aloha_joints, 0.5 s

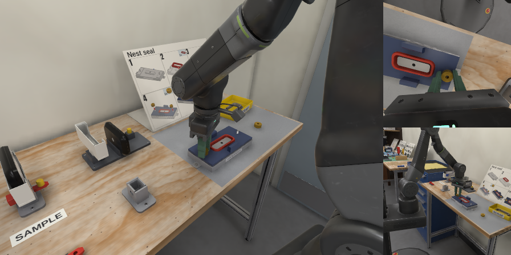R joints -14 29 104 0 47 158, 460 33 44, 0 0 -100, -58 81 0, 27. Torso joints 449. Base. Camera 42 321 440, 73 -43 -53, -49 -87 2
[-0.245, 0.509, 1.811, -0.001, 0.822, 2.764, 0.25, 0.449, 0.000, 0.000, 0.000]

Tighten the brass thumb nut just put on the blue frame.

[-0.245, 0.512, 1.808, 0.001, 0.825, 2.855, 0.36, 0.449, 0.000, 0.000, 0.000]
